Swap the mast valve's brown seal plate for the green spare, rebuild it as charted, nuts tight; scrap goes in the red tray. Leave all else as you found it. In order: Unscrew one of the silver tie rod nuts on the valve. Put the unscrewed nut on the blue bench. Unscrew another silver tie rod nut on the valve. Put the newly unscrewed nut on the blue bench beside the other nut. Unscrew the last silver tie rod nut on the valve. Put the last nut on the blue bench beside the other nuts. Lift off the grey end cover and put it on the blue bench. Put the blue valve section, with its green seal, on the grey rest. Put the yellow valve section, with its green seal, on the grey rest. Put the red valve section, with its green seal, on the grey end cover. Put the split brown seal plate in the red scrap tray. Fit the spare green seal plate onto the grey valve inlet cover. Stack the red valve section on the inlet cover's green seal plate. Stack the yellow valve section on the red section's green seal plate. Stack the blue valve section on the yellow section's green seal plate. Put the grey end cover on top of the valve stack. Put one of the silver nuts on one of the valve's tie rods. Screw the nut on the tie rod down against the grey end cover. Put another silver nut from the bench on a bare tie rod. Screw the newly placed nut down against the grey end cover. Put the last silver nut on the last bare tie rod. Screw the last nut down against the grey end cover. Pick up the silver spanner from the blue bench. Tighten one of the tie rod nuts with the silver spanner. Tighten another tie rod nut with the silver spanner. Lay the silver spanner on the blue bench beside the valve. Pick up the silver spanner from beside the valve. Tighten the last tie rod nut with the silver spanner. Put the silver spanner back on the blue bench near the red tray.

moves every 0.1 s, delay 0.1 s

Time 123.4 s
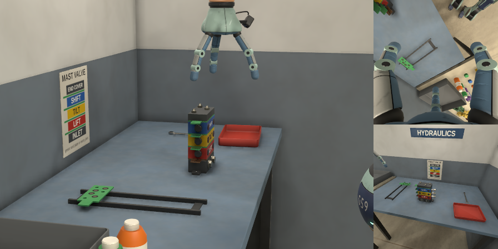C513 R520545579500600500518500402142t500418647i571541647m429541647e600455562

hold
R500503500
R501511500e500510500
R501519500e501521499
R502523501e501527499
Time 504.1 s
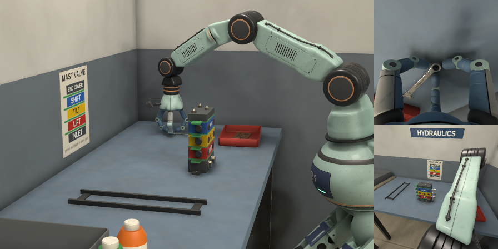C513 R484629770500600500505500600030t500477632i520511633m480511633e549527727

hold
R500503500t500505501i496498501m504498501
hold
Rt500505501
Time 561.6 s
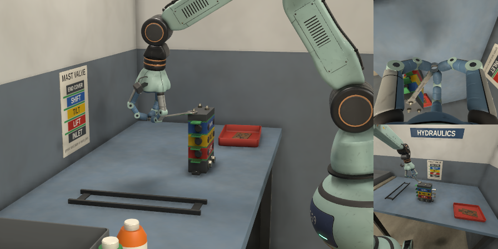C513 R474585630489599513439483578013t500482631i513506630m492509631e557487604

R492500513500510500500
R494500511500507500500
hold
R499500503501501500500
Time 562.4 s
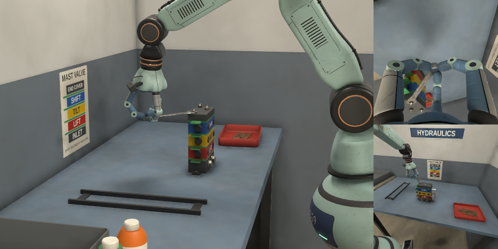C513 R471585633491598515449483584013t500482631i513505630m492508631e554489605

R495500512500507500500
hold
Rt499513493m515491482
R499500504
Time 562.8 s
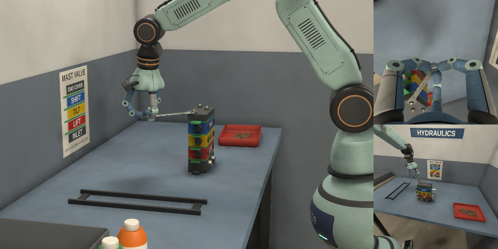C513 R470585635492599515455483587013t500482631i514505630m492508631e553490606

R499500505500501500500
R497500509500504500500
R495500513500507500500t499513493m514491483
R495500513500506500500t500515491i483494488m510491488
hold
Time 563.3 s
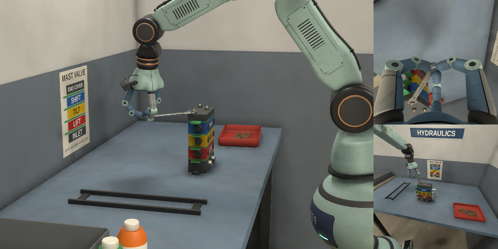C513 R470585636493599515460483590014t500479632i514502630m493506630e551491607

R496500510501501500500
R497500509
hold
R498500508500499500500
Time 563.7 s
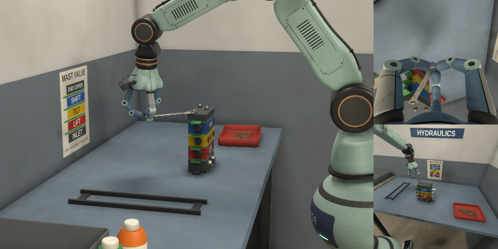C513 R470585636493599516461483590014t500478632i513502630m492506630e551491607

R503500497500490500500
R507500486500483500500
R505501485500487500500
R498499488t500513492i485491487m512489486
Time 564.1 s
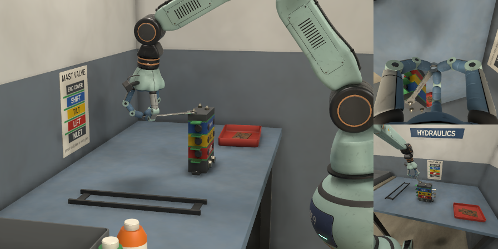C513 R471585633491599514447483583013t500483631i512506630m491509631e555489605

R493494490
R492488491
R495479495
R498472498t500512494m514489485
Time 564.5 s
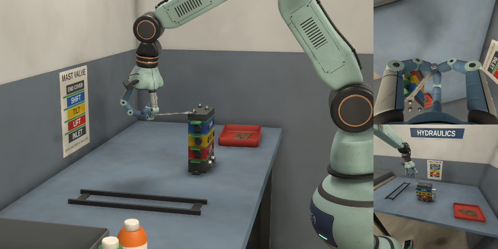C513 R469581629490599514445483582013t500483631i511507630m491509631e555488603

R499474499
R500479503500501499500
R500485518500505499500
R500491534500510500500i485490487m513489486
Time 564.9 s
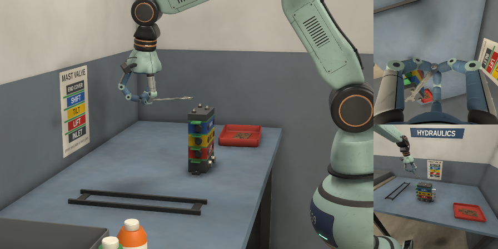C513 R468570630491599514446483583013t500483631i512506630m491509631e556488604

R500497546500513500500
R500500550500514500500
R500501548501514500500
R501501544501513500500
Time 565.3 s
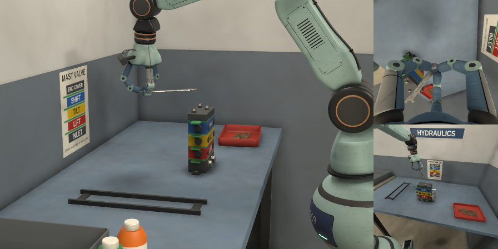C513 R468569650494599515464484592013t500483632i512506630m491509631e551492612

R500501532500509500500
R500501520500506500500
R500500510
R500499503501501500500
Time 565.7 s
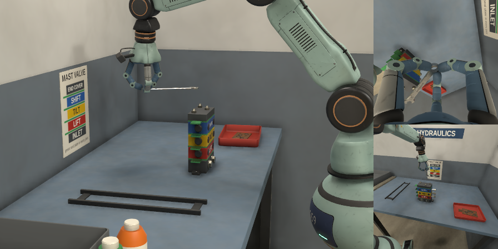C513 R468569662496599516476484596013t500483632i512506630m491509631e548495617

Ri486489487m514490485
hold
R500502500
R500509501
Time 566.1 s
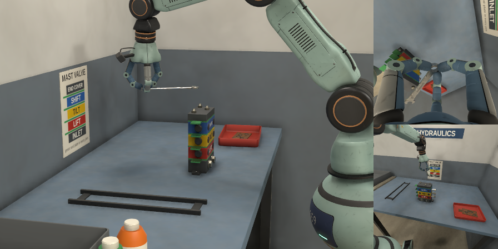C513 R468569663496599516476483596013t500482632i512506630m491509631e548495616

R500517501500499499500
R499524502
R499529503
R500525502
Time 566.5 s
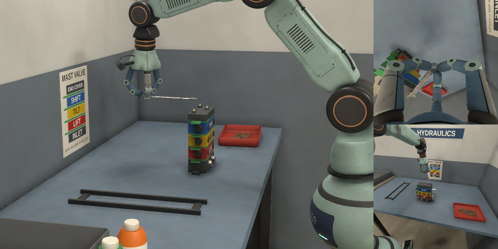C513 R468578664496599516475483595013t500482632i512506630m491509631e546497618

R500519500
R500510499
hold
hold
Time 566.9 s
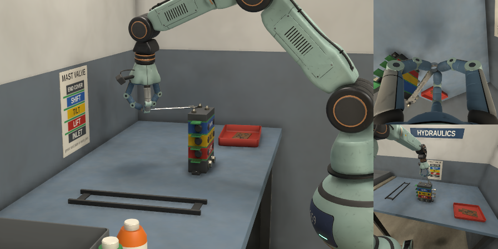C513 R468585664496599516475483595013t500482632i512505630m491509630e545498618

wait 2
R500500501500501500500
R501500501500502500500
R501500500500502500500
hold
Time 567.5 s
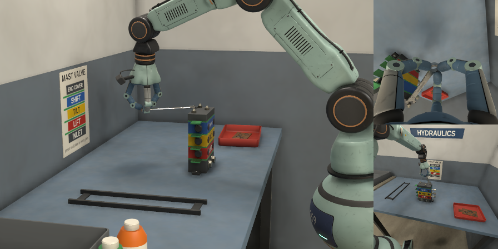C513 R468585664497599516477483596014t500482632i512505630m492509630e545498618

hold
hold
R502500501500501500500
R504500502500502500500
R505500503
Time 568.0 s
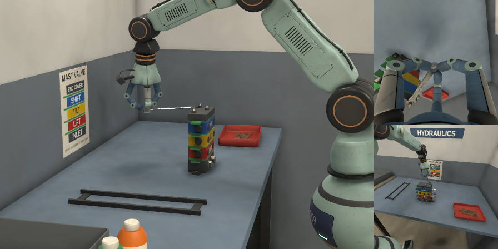C513 R468585664497599516478483596014t500482632i513505630m492510630e545498618

R506500503
R507500502i483490485m511489488
R507499502
R507500503
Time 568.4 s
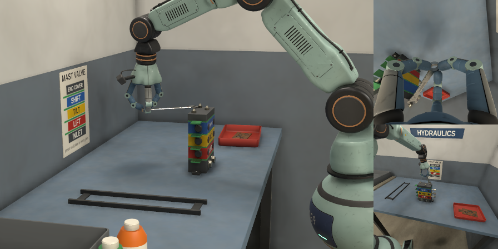C513 R469585664497599517479483596014t500482633i515505631m493509629e546497618

Rt500513491i481491484m510491490
hold
R506500502
Rm510493491
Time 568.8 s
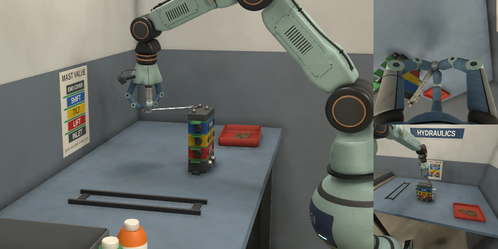C513 R469585665497599517479483596014t500482633i516505631m493507629e546497618

R504500502500501500500
R501500502500502500500
R500500503500502500500m510494492
R499500503500502500500i479491482
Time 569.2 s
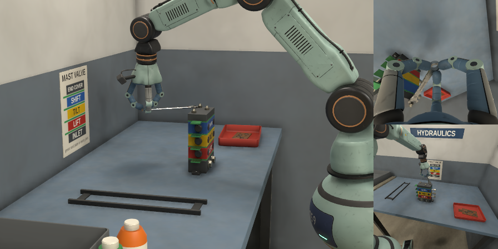C513 R469585665497599517481483597014t500482632i516505631m493507629e545498618

R499500502
hold
hold
R500500500508502501500
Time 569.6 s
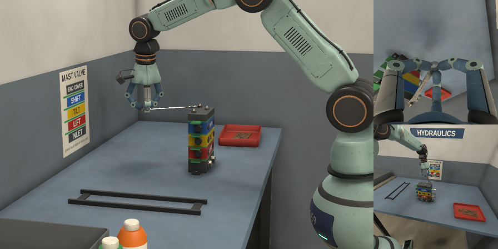C513 R468585666497599517482483597013t500483632i515506631m492507630e545498619

R500500500515504503500
R500499498511502502500m512495491
hold
hold
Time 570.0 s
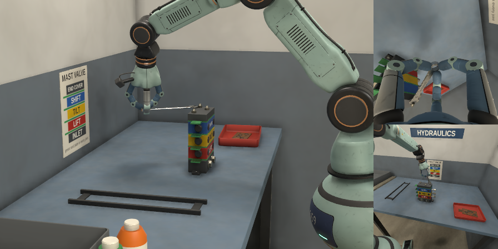C513 R468585666496595531486469594014t500483632i515506631m492508630e546496615

R501500501500502501500
R502500501500503501500
hold
hold
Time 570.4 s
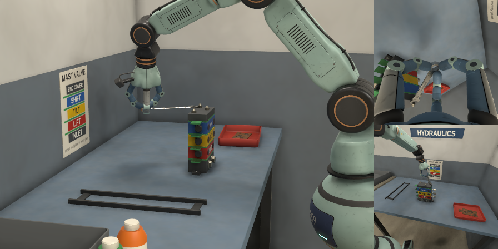C513 R468585666496595531488469594014t500483632i515506631m492508630e546496615

hold
R503500501500502500500
R505500502500503499500t500512493m512495492
R506500503
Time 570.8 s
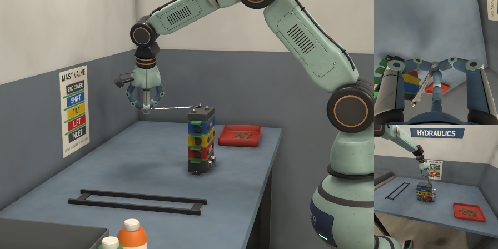C513 R468585666496595531490468594014t500483632i516506631m493508630e546496615

R508500503
R509500503
R510500503t500513491i480492486m509490489
hold
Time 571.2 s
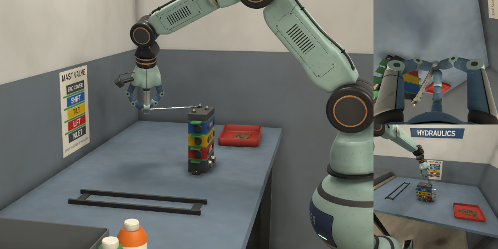C513 R469584667496595531491468594014t500483632i517506632m495508630e547496615

hold
hold
Ri478490483
R507500501
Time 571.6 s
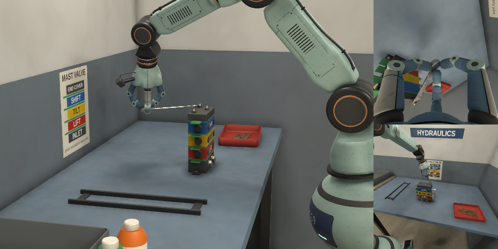C513 R469584667496595531491468594013t500483632i518507634m495506629e547495615

R505498498500498499500
R503496494500497499500
R500494494500498500500
R498490496
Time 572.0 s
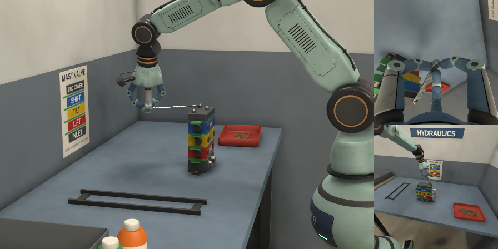C513 R470583665496595531488468594014t500483632i517508634m494506629e548495614

R497481498
R497474499
R498476499i483487484m512494489
R499482499
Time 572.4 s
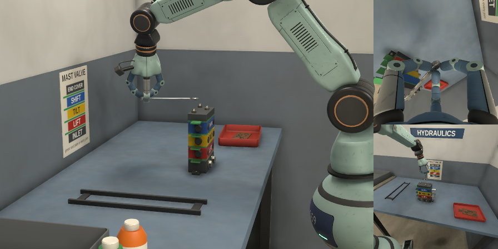C513 R468573664495595531488468594013t500483632i514510633m492505629e549493613

R499487499
R498490499
R499495499i483486484
hold
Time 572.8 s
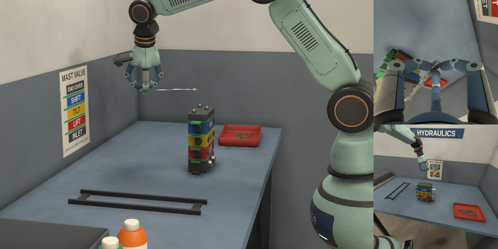C513 R468569664496595531488468594013t500483632i515510633m492505629e550493613

hold
R500499499498494499500
R500499497497487499500i484485484
R501500496496485499500
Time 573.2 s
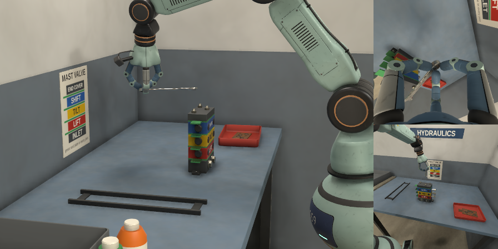C513 R468569663493596528479471593013t500483632i515509633m492505629e551492613

R502500496496485498500m512495488
R501500496496485498500
R500500495496484498500
R500500496496484498500
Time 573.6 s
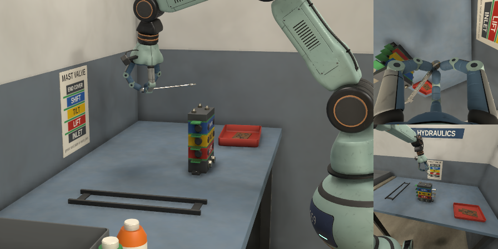C513 R468569661490597521456477587013t500484631i515509634m492505629e552491613

R501500496496485498500i484484484m512495489
R501500496496485498500
R500500496497484498500
R500501496497485497500
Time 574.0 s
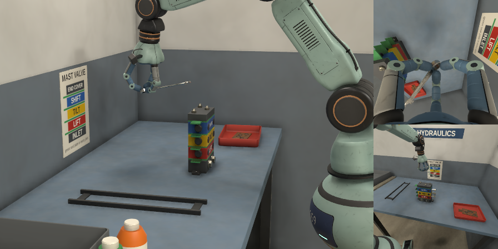C513 R468569659489599513436483575013t500484631i515509634m493506629e552491614

R500503495497485497500
R501505495497485497500
R501507495498485497500i485483483m512495489
R500509495498485496500
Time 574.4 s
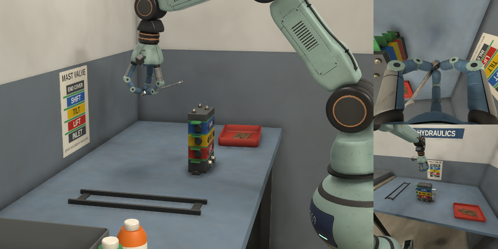C513 R469571657491599507420489559013t500484631i516509634m493506629e551493615

R500513495498485496500
R500519494498485497500
R500524494498487497500t499512492i482485483m510495491
R500527494499490498500
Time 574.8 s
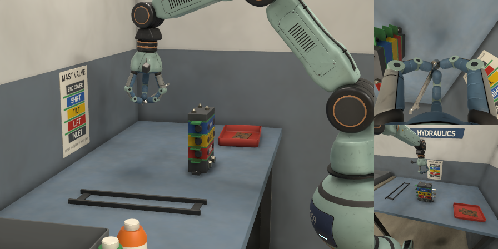C513 R469579654495600502408495540013t500484631i518507634m494507628e548495617

R501529495500493498500
R501530495500495499500
R500529496500496499500
R500529496500496499500
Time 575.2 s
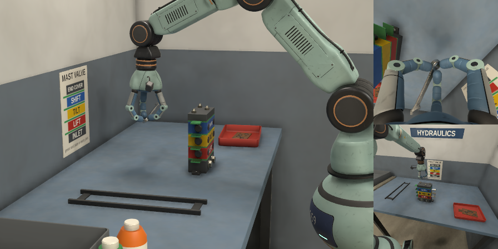C513 R469593652497600501405497531013t500484631i518507634m494507628e544499617

R500529496500495499500
R501529495499495499500
R501530495499496499500
R500530496500496499500t499511493i480486482
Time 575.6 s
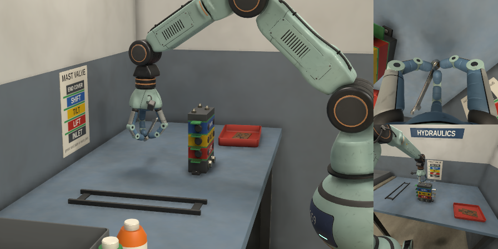C513 R469606650499600500403499524013t500484631i518507634m495507628e540503618

R500529496500496499500
R501529496500496499500
R500529497
R500528499500499500500
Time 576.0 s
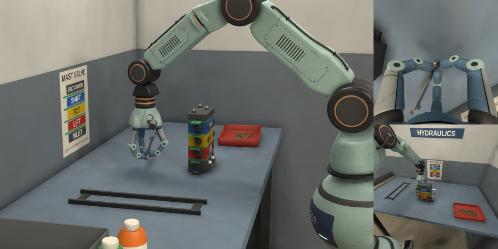C513 R469619648501600500402501519014t500484631i518507634m494507628e535508619

R501527500t499511493i480486481m509494492
R500521500
R500514500t500509495i484489487m507495494
R501510499t500504499i494496497m503499498
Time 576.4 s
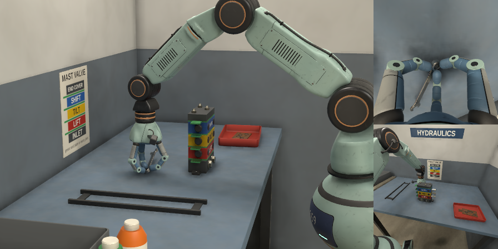C513 R470627648500600500402500519014t500483631i518507633m494506628e532512621

Rt500500501i501501502m500501500
Rt500498500i504502503m498502500
Rt500496500i506503504m496503500
Rt500486501i512509501m480510504
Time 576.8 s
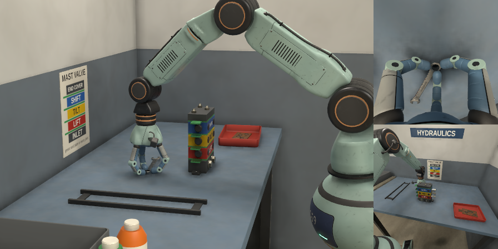C513 R470629648500600500402500519017t500480632i519507633m493507627e532512621

Rt500485501i513511500m476511505
Rt500492501i512511500m475511505
Ri509508500m490504502
R502501500i503504500m499500501
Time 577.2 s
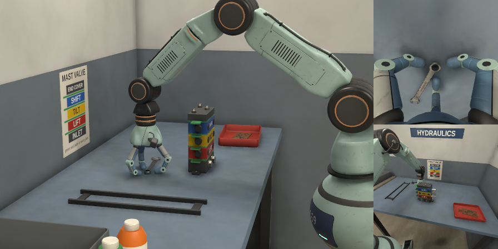C513 R470629648500600500402500519052t500468632i530518632m469518631e532513621

R503501500t500502501i494497499m507496499
Rt500504499i489493497m511493497
Rt500505499i488492497m511494497
Rm507496498
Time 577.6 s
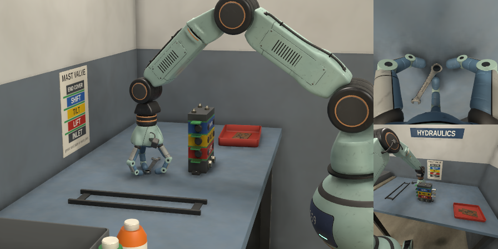C513 R471629648501600500402501519036t500472631i522513629m479512630e532512621

Rt500496502i505502503m494503503
R500499500t500494502
R500494500t500493502i507504503
R500487500500499500500t500501501i497498501m503498501
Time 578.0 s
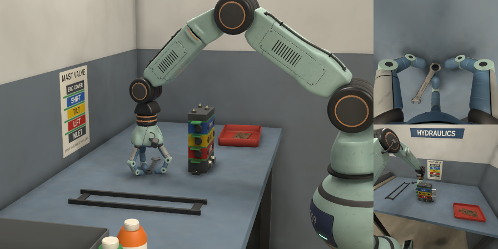C513 R470628648501600500402501519045t500468633i526515632m474515632e532512620

R500481500500497500500i496498501m504498501
R500478501500495500500i496498500m504498500
R499481502500494500500t500505500i497498500m503498500
R499484502500493500500t500504498i496498498m504498498
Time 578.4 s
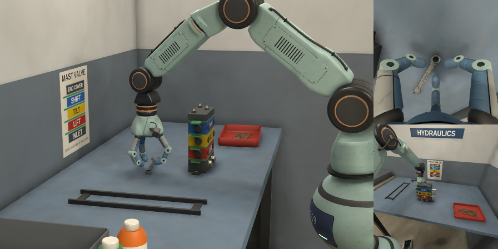C513 R470619648500600500401500512036t500472633i522512633m478513633e535508619

R500491501t500503500i498499500m502499500
Rt500503498i495497497m505497497
Rt500502501i501500501m500500501
Rt500503498i496498498m504498498
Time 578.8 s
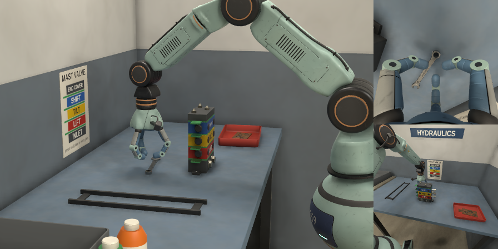C513 R470617649500600500400500508027t500477632i518510631m482510631e536507619

R500501500500499500500t500500501i502501502m498501502
R500505499500497500500i502501501m498501501
R501511497500496500500
R502517496500493500500
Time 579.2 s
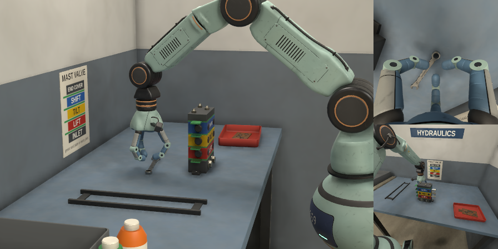C513 R471619648500600500400500505029t500477633i519511632m481511632e535508619

R502520496500491500500
R502518496500493500500
R501514498500496500500
R500511499
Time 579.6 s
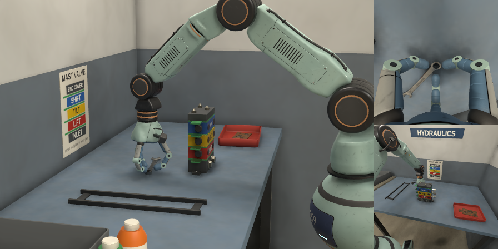C513 R471627647501600500400501494030t500477633i520511632m480511632e533510620

R500510500
R500505500
Rt500505501i496498501m504498501
R500503500500500500500
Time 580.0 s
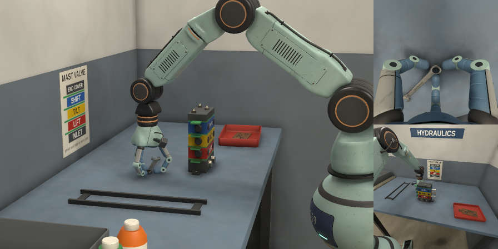C513 R471629647500600500400500494028t500478632i519511632m481511632e532511620

hold
Rt500503500i496498500m504498500
Rt500498500i496498500m499500500
Ri496498500m499500500
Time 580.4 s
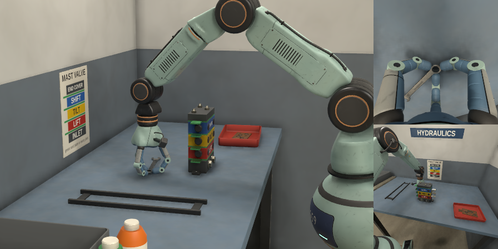C513 R471629647500600500400500494019t500482632i515508632m484509632e532511620

Rt500503498i495497497m506496497
Rt500510495i490494493m513493492
Rt500515491i485491487m518490486
Rt500514492m515490489
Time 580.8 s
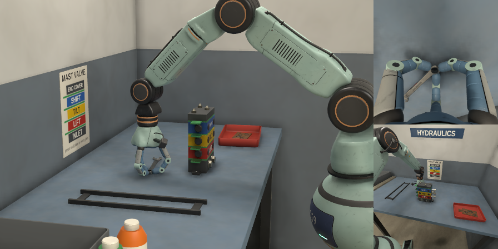C513 R471629646500600500400500494015t500482631i512507631m489509630e532511620

Rm513489490
Rm511488491
Rt500513492
hold
R500497500
R500489500
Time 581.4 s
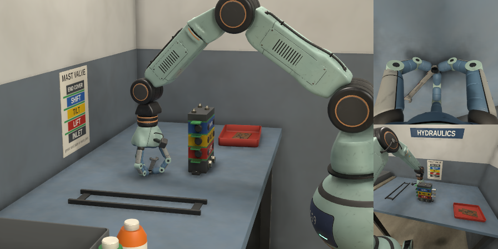C513 R471629646500600500400500494014t500482632i513506631m490509630e533511620

R500477501t500514491m510487491
R500468501
R500462501500502500500m510486489
R500458501500504500500i487492490m511486487
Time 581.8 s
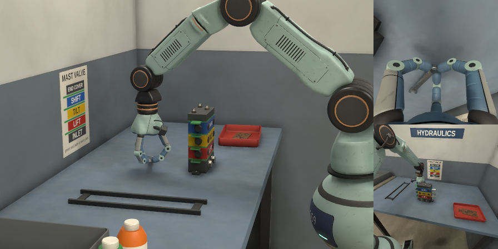C513 R471616647500600500400500495014t500483632i511506630m489509632e537505618

R499455503500511500500
R499454505500519500500
R499452508500526500500
R499452509500530499500
